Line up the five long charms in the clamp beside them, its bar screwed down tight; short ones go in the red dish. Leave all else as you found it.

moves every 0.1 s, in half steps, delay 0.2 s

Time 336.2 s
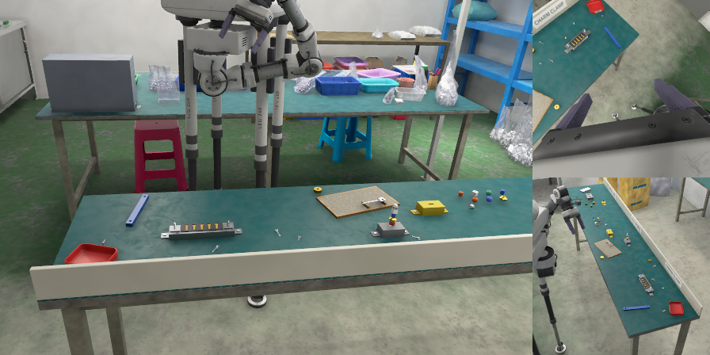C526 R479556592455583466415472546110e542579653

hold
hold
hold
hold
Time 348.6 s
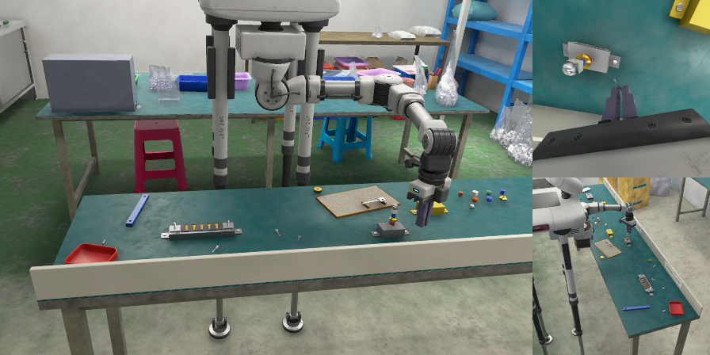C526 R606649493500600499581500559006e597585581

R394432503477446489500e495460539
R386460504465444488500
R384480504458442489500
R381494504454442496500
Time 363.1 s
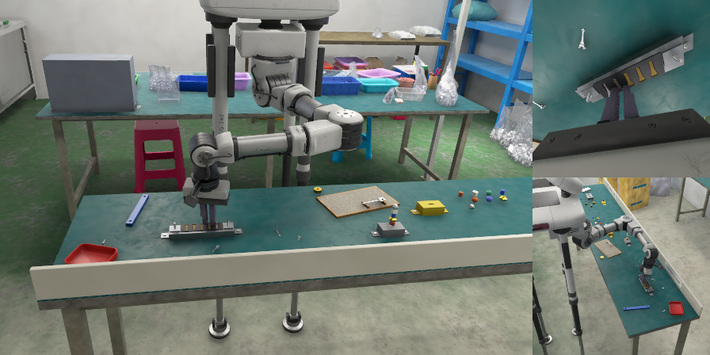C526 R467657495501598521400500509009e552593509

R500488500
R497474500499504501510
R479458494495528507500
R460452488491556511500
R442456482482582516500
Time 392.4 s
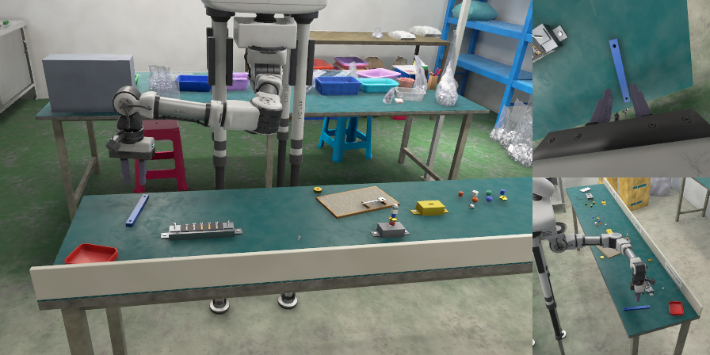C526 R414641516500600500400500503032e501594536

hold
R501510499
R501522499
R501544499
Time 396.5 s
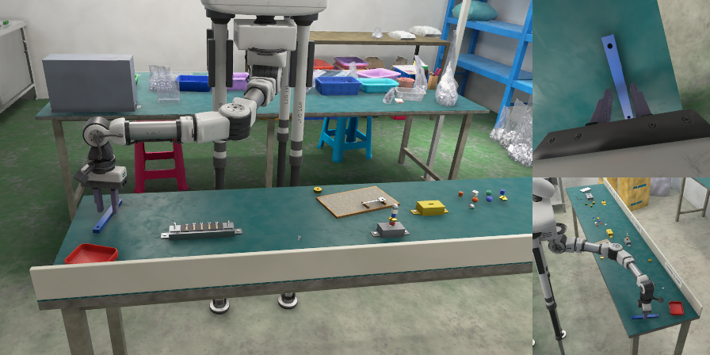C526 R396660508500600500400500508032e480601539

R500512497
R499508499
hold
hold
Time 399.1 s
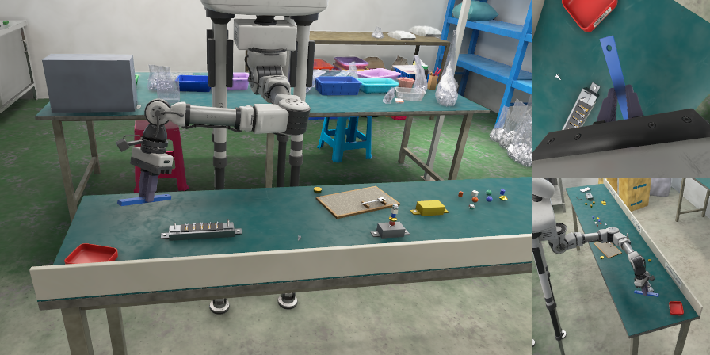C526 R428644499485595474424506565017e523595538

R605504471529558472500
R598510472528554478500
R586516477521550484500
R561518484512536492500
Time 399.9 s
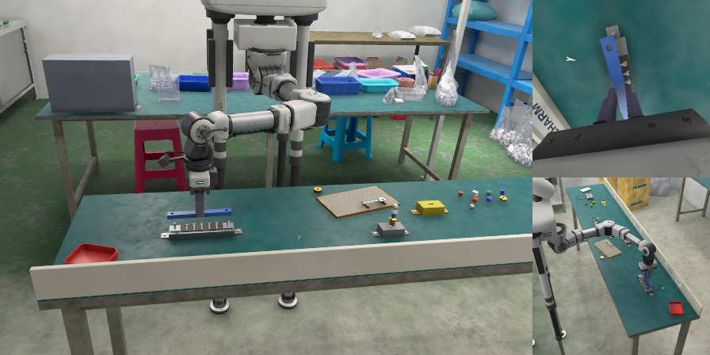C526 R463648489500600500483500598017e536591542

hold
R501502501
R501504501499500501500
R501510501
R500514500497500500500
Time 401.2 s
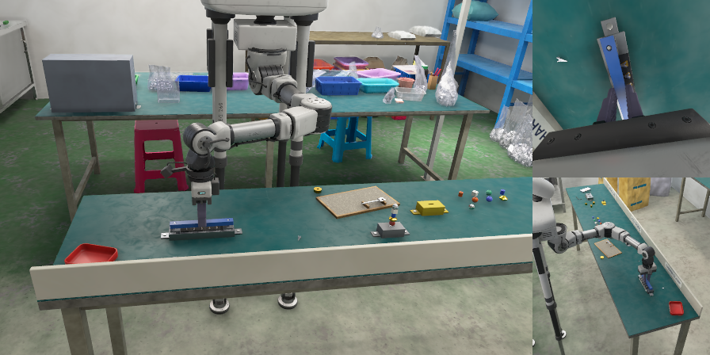C526 R464655490500600499484501599017e536595542

hold
hold
R500506500500500500511
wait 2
R500504500
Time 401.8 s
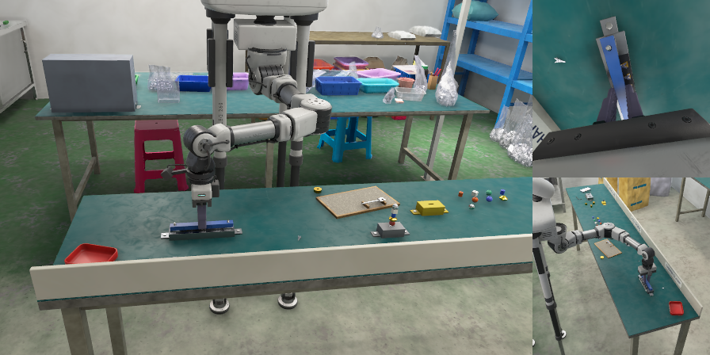C526 R464656490500600499484501599017e536596542

hold
hold
R500494500
R500482500
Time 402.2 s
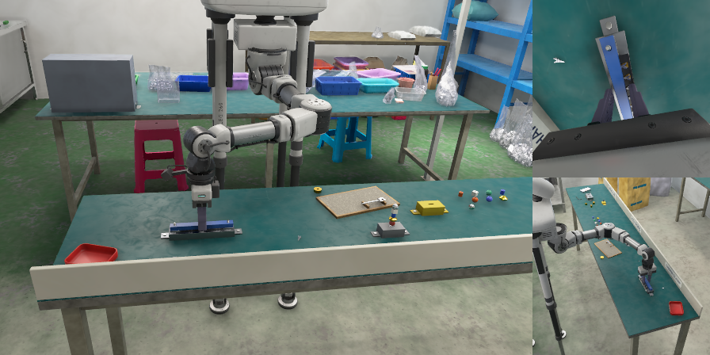C526 R464657490500600499484501599028e536596543

R514466495499492501511
R539452487496480501500
R567448476487466503500
R588456470475454508500
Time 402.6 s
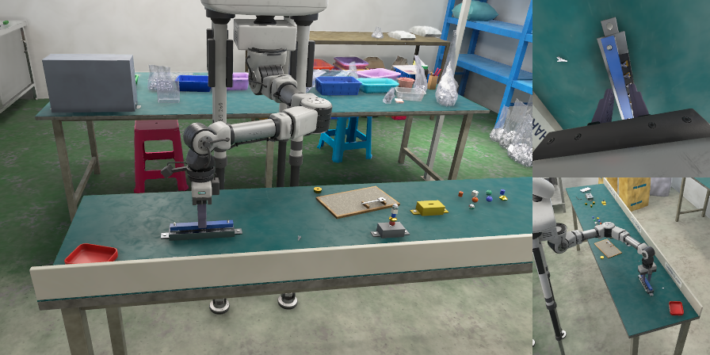C526 R464654489500600499483501598028e537594543

R603470465470446511500
R607478461468444512500
R609482460478444509500
R609486460494444508500e542506532
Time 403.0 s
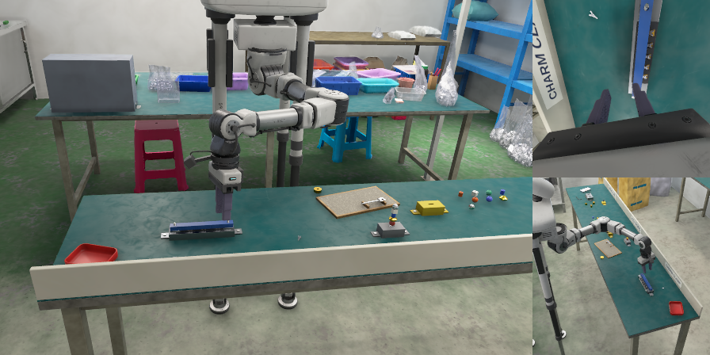C526 R481645484498599484454513588039e551590550

R607490461512444508500e515502511
R606494463528446507500e492498491
R601494464535448506500
R591498467532452506500
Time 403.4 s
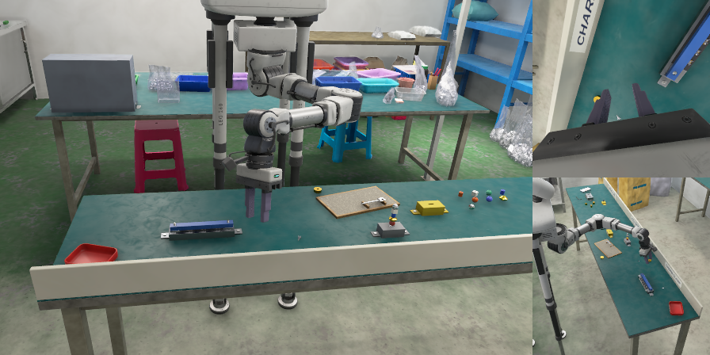C526 R502642476500597477424515563039e560591557

R575500474521460503500
R554500482510472502500
R529500490503484500500
R512500495
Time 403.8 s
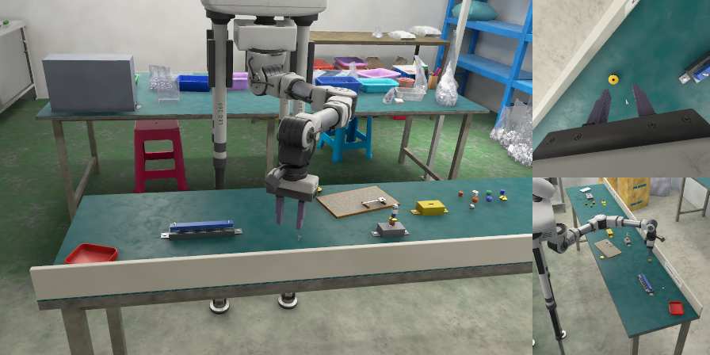C526 R521641469500600498407501535039e555589553

hold
hold
hold
R500508500
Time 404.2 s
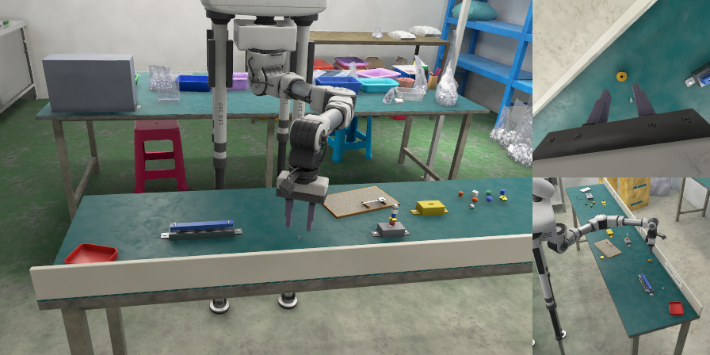C526 R525642468500600500404500529039e555589552

R500522500
R499544501
R500562503
R500572503
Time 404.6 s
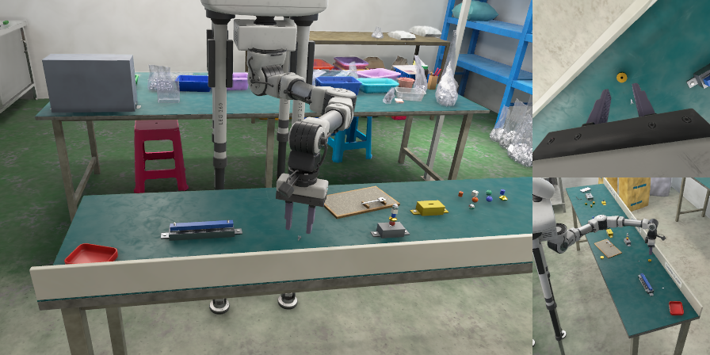C526 R525644468500600500404500529039e555590553

R500570500
R500552500
R500532500
R501514499
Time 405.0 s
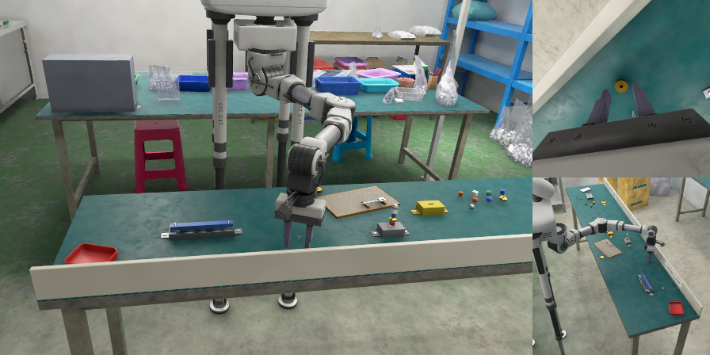C526 R525658469500600500404500529039e555596553

R500506500
hold
hold
hold
R500504500
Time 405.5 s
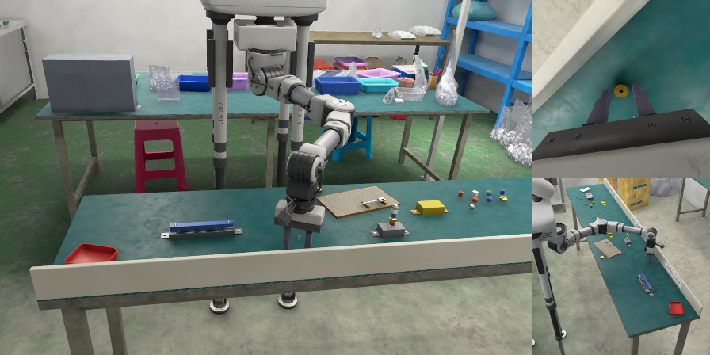C526 R525661469500600500404500529039e555599553

R500508500
R500512500501500499500
R500512500
hold
hold
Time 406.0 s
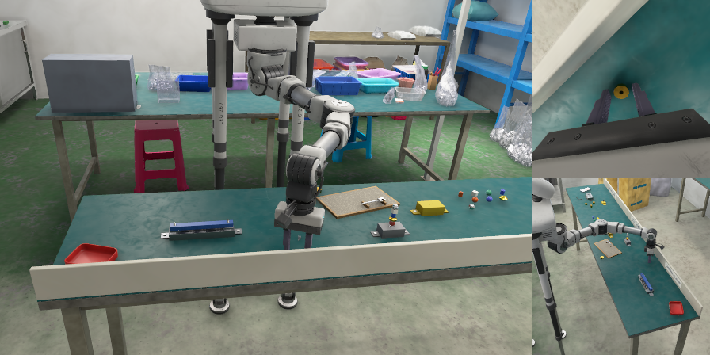C526 R525662469500600500404500529039e555599553

hold
R500500500500500500480
hold
hold
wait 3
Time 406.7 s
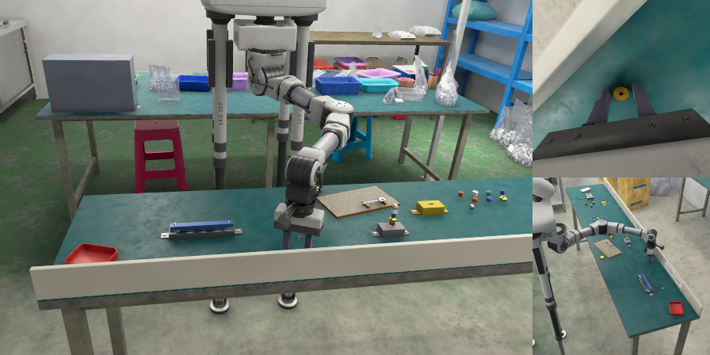C526 R525663469501600500404500529039e554600553

hold
hold
R500498500500500500494
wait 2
R500488500
R496474501500496500500
R478454506497484500500
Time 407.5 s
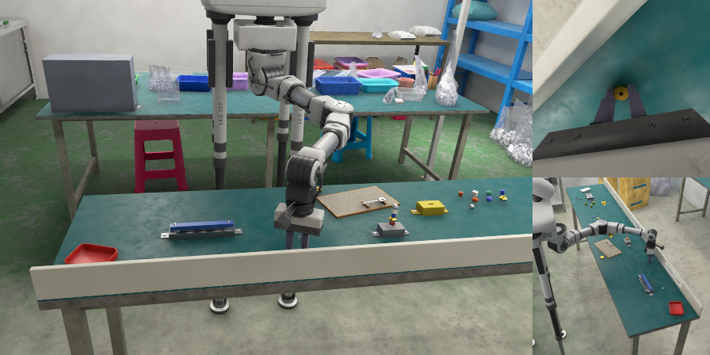C526 R525663469501600500404500529023e554599553

R455442510493468501500
R431442516483450502500e515488511
R412452521473438505500e520498517
R404466524465432512500e526506520
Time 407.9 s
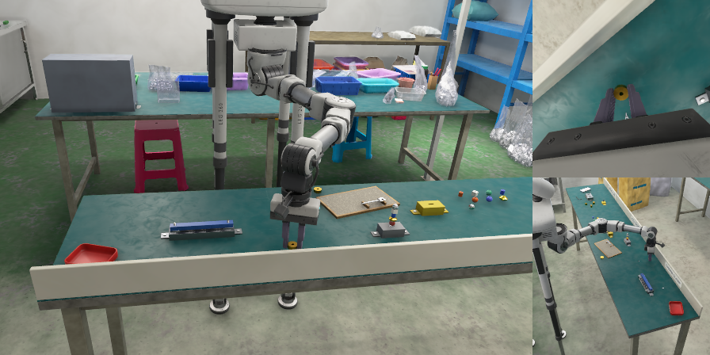C526 R520655469501600498402501518023e555596553

R402470522461430519500e522510518
R402480525463430525500e509526510
R396476525470430532500e493528498
R392486526486428536500e473528481
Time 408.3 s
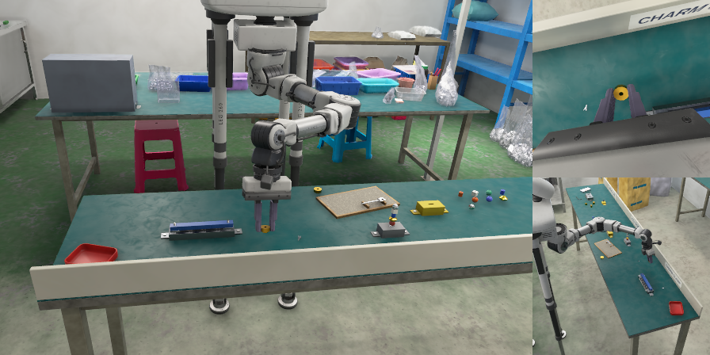C526 R502647474500597476404494474023e559597556

R392486523505428536500e448520463
R395490523524428530500e421512447
R396492525535428522500
R396494525542426514500
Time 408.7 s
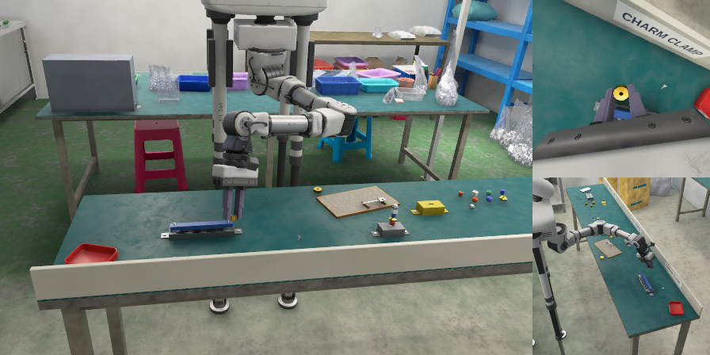C526 R481643479495593464431470434023e555601553

R399496525543428507500
R405498522537432502500
R414498520527438500500
R437498516513452499500
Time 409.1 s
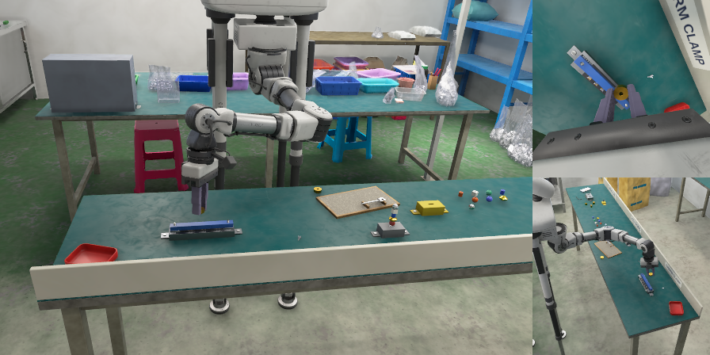C526 R461642483498599488476487404023e533601542

R461498510506470500500
R483500505500486500500
hold
R499500499500498500500
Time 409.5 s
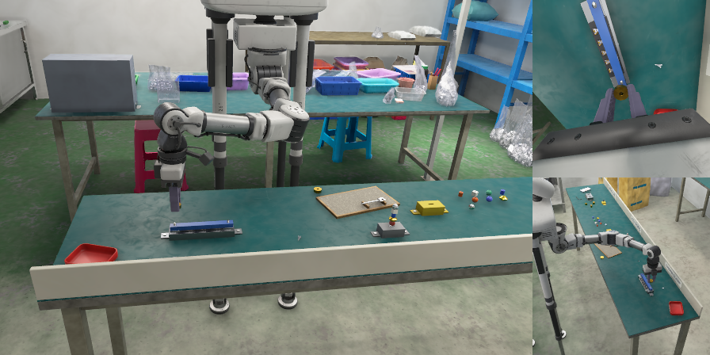C526 R447642487500600500509500400023e519600538

hold
R500500500
R501504501500496500500
R501510499500488500500
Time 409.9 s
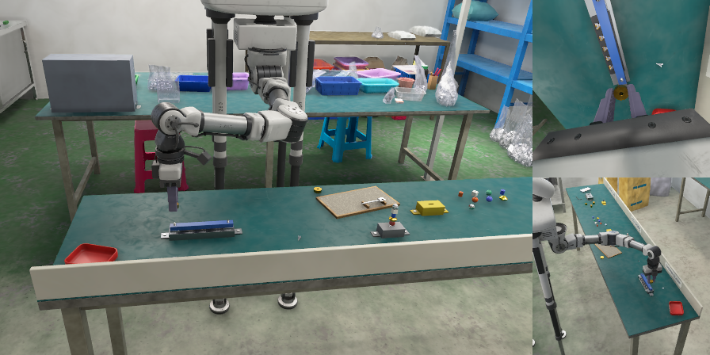C526 R447642487500600500512500401023e518600538

R501522499500476500500
R501538499500468500500
R501542499499470501500
R501536499
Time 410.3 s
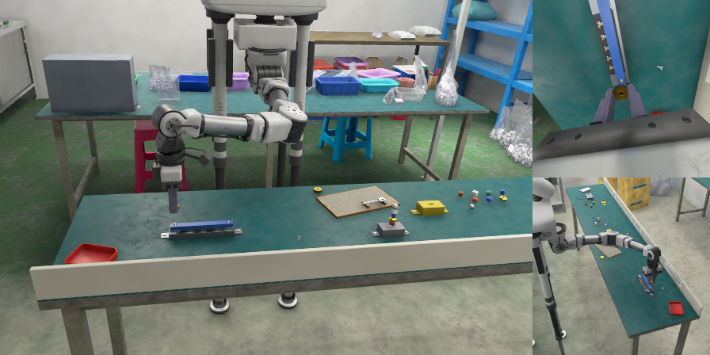C526 R447644487500600500520500402023e518601538

R500522500
R499516501500500500500
R499512499
R500508500
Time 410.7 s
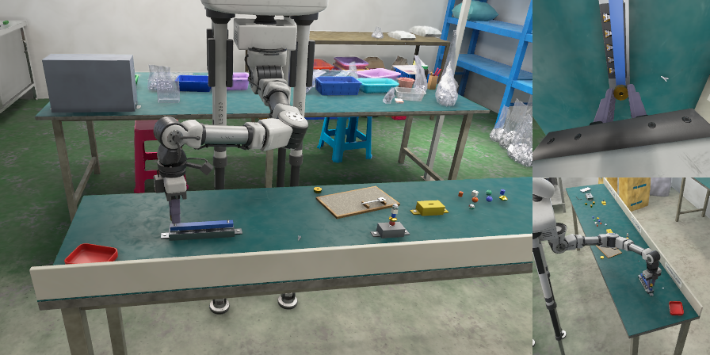C526 R447651487500600499533499406023e519605539

R500504500
hold
hold
R500500500499546499500
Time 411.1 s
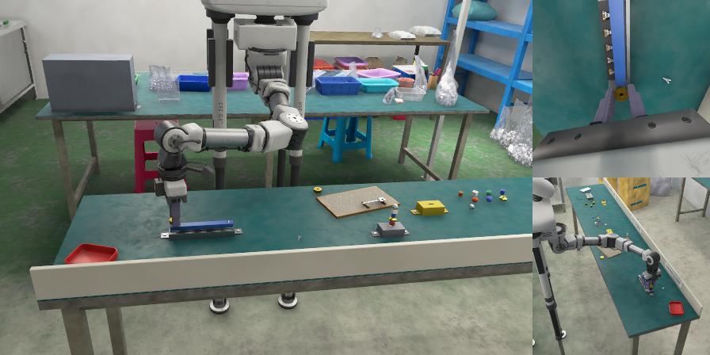C526 R447653487500600500533500406023e519606539

R500500500499594499500
R500500500499622499500
R499500501499622499500e500490497
R499500501497622497500
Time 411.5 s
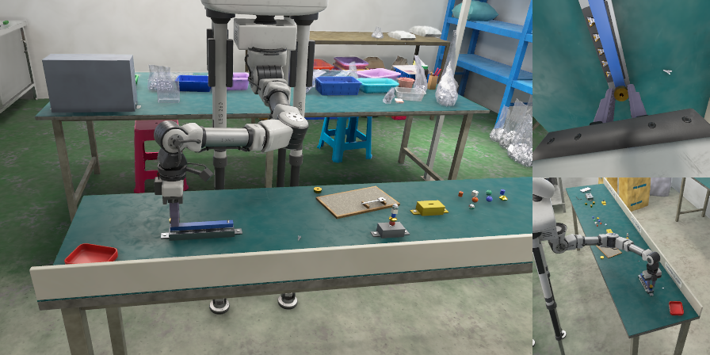C526 R447653486500600500504500400023e519605539

R499500501497624497500
R500500503499624499500
R500500503499622499500
R500500503499622499500
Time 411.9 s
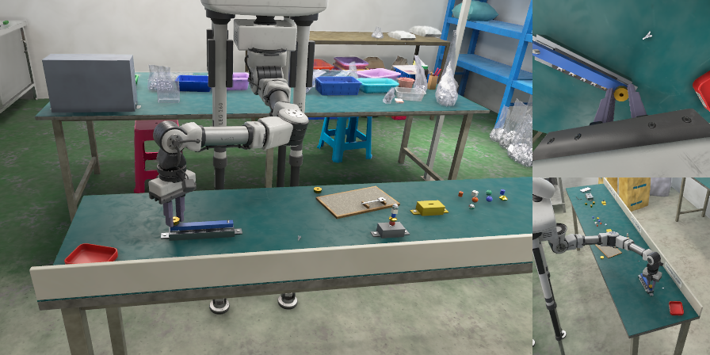C526 R447653486500600500428500431023e519602538

R501500504499624499500
R501500504501624499500e504498502
R501500504500622497500
R503500503500622497500
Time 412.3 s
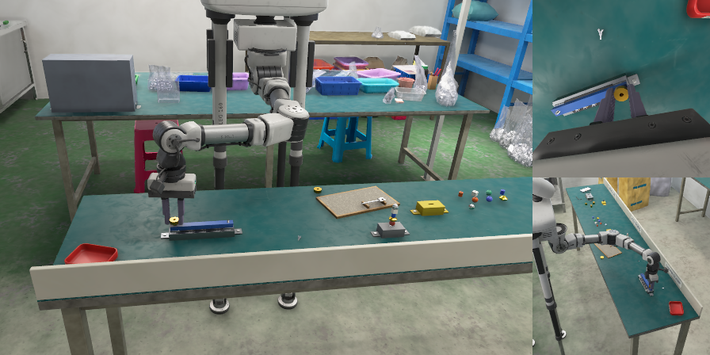C526 R447653486500600499400500508023e520599538

R503500503500624497500
R503500503500624497500
R504500502499622496500
R504500502499622496500
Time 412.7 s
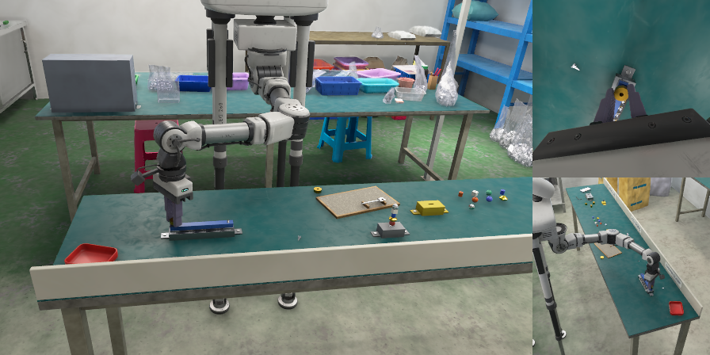C526 R446653486499600499441500580023e520598538

R504500502499622496500
R504500502497624497500e499498499
R503500500497622497500
R504500499497622497500
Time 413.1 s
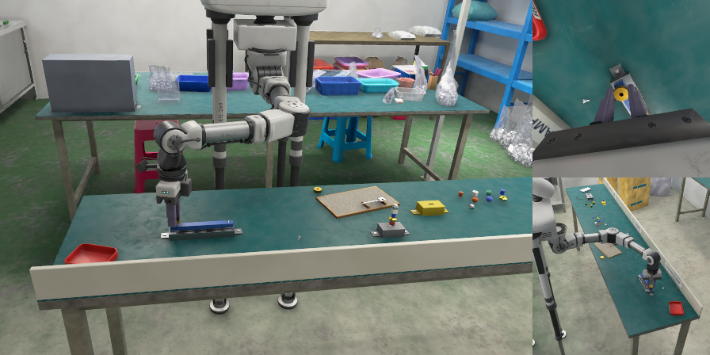C526 R446653487499600500521500598023e520596538

R504500499496622498500
R504498499496624498500
R503498497496622498500
R501498499496622498500
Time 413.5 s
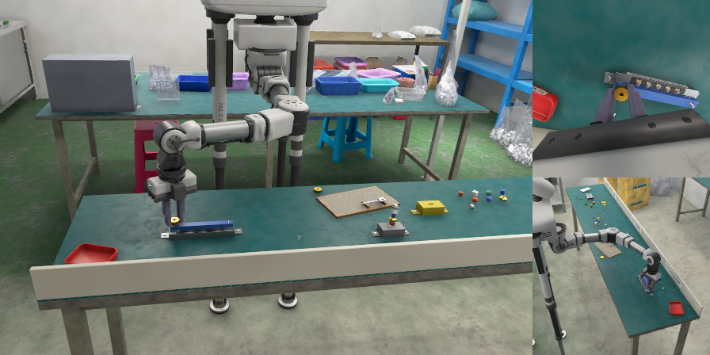C526 R446653487499600501587500549023e520596538

R501498499497622497500
R501498499499624499500e500498500
R501498499499616499500
R501498499499576499500
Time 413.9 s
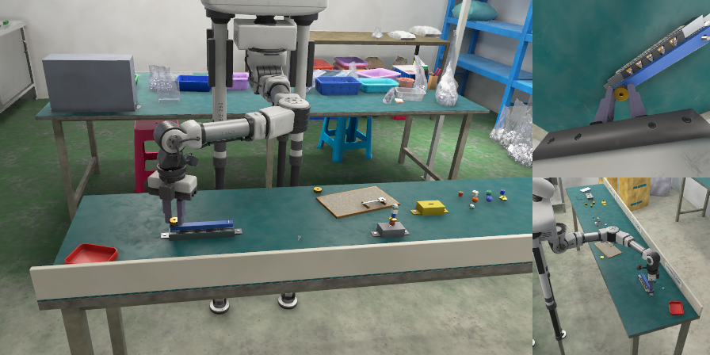C526 R447653487500600500594500467023e520594538

hold
hold
R500498500499500499500
hold
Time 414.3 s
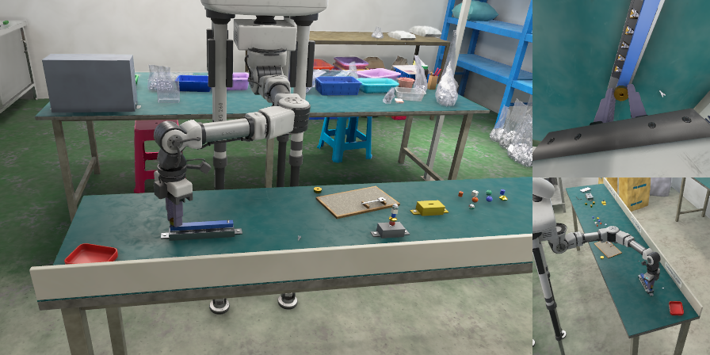C526 R447653487500600500563501422023e521594538

R500500500499500499511
hold
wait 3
R500500500
R500500500500476500500
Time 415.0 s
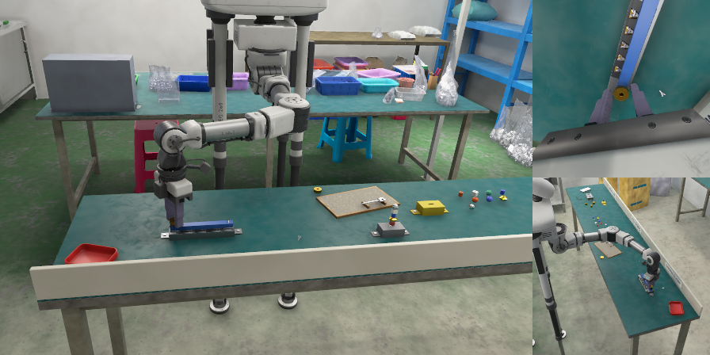C526 R447653487500600500563500422034e520594538

R500500500500430500500
R500500500500392503500
R500500500500378503500e504508502
R501500499501378501500
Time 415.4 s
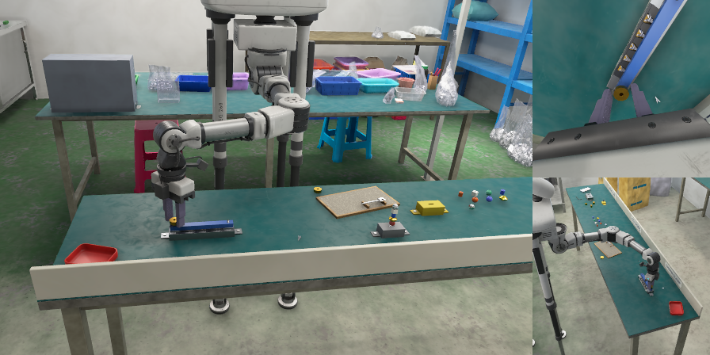C526 R447653487500600500583500445034e520594538

R500500500501378501500
R499500499501378501500
R500500500501376501500e501508501
R500500500501376501500
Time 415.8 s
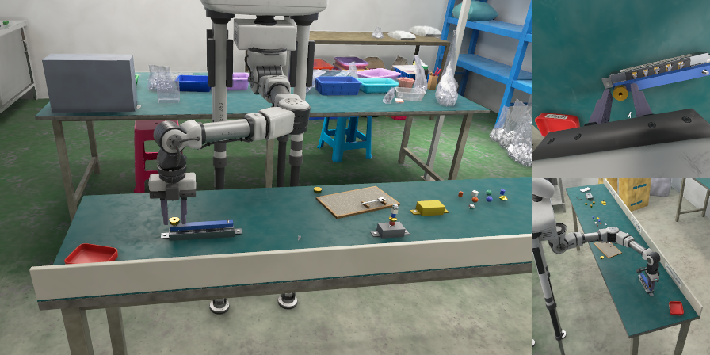C526 R447653487500600500597500526034e520595538

R500500500501378501500
R500500500500378500500
R500500500500376500500e499512501
R500500500500376503500
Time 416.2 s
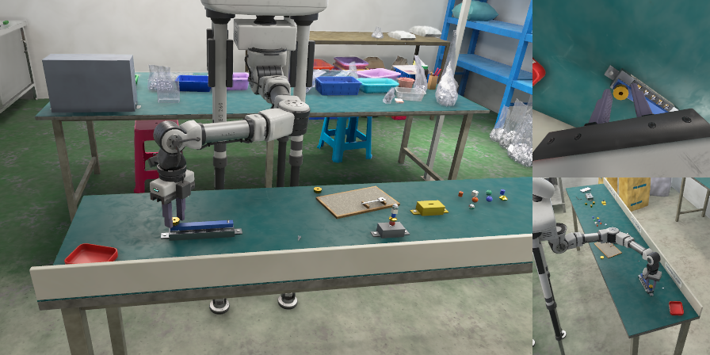C526 R447653486500600500545500589034e520596538

R500500500500378503500
R500500500501378501500
R500500500501378501500
R500500500501376501500
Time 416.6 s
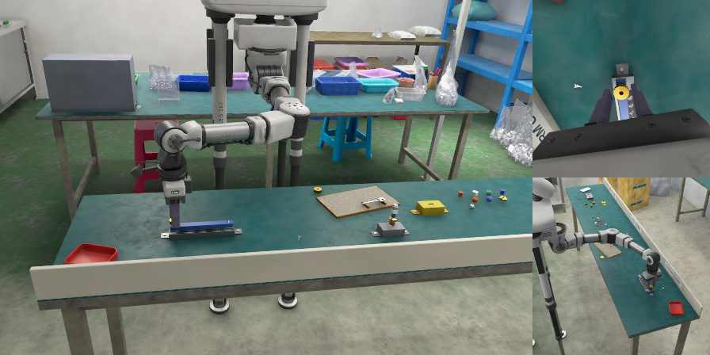C526 R447653486500600500462500593034e520598538

R500500500500376500500
R500500500500378500500e499512501
R500500500499378501500
R500500500500378503500
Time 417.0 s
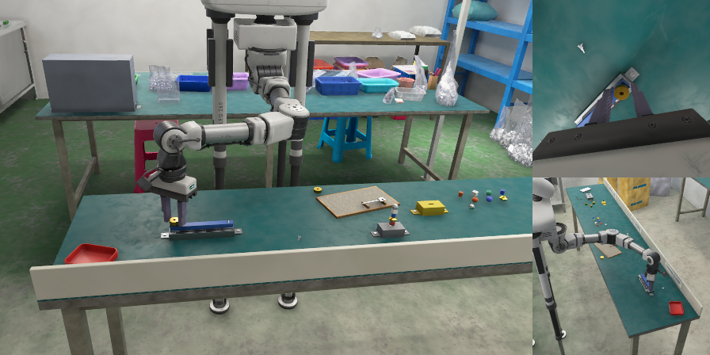C526 R447653486500600500405500532034e520599538

R500500500501376501500
R500500500501376501500
R500500500501378501500e496516501
R500500500501378501500
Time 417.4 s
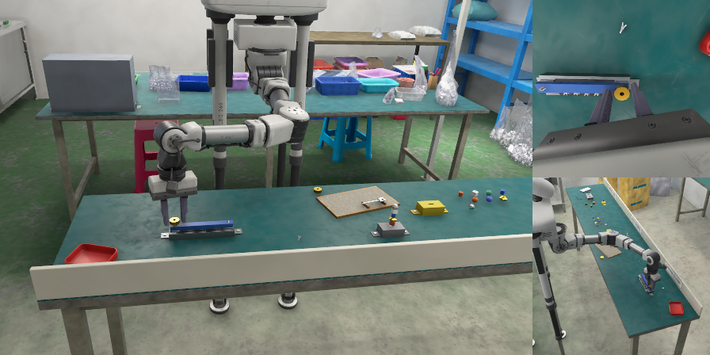C526 R447653486500600500413500450034e520601538

R500500500501376501500
R500500500500376500480
R500500500500378500500
R500500500500404500500
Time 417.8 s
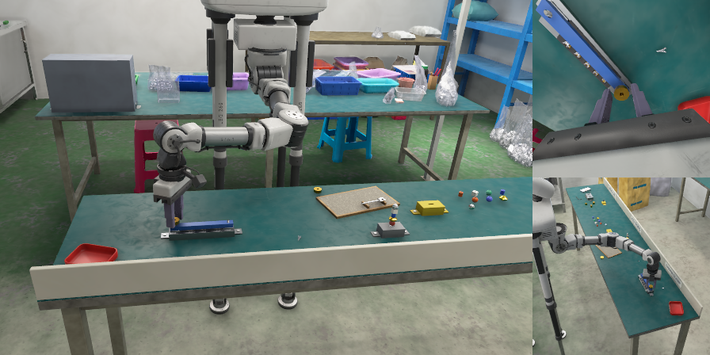C526 R447653486500600500480500402034e519604538

R500500500501448501500
R500500500500508500500
R500500500500568500500
R500500500500608500500e506492500
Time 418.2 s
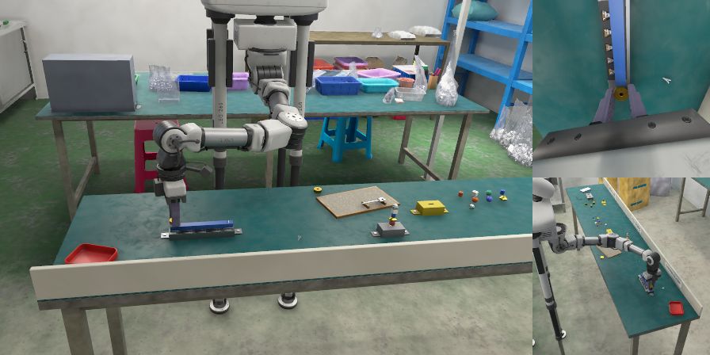C526 R447653487500600500533500406024e519605539

R500500500499622499500
R500500500499624499500
R500500500499624499500
R501500501499624499500
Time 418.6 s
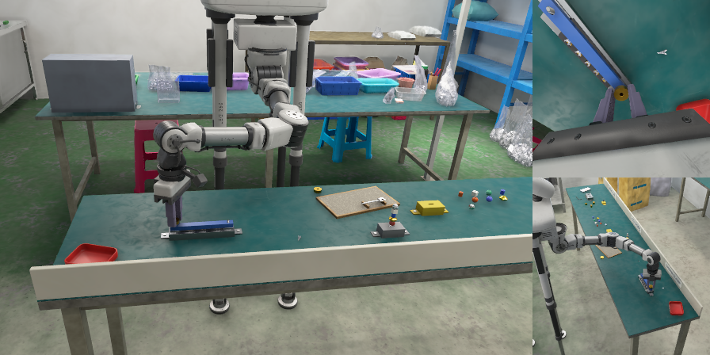C526 R447653486500600500463500407024e519604538

R501500501499624499500
R501500501497624497500e503494500
R500500503497624497500
R501500501497624497500
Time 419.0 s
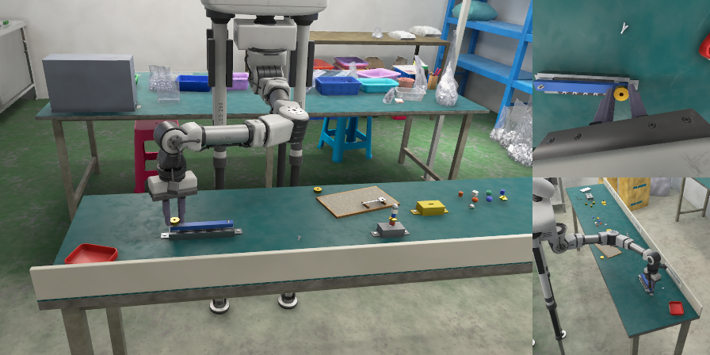C526 R447653486499600500406500467024e520601538

R503500503499624499500
R503500503499624499500
R503500503499622496500
R503500503499622496500
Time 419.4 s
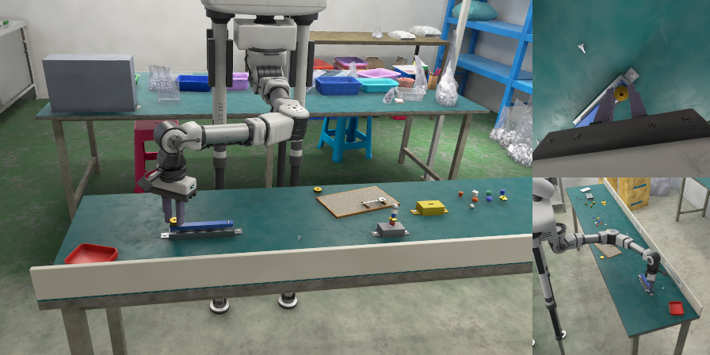C526 R446653486499600500413499549024e520599538

R504500502497624497500e503496500
R504500502497624497500
R504500502496624496500
R504500502496624496500
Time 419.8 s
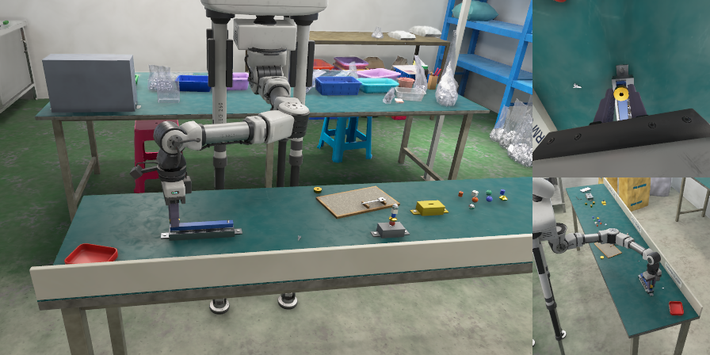C526 R446653486499600501480499598024e520597538

R504500499495624497500
R504500499496622498500
R504500499496622498500
R504500499496622498500e503498500
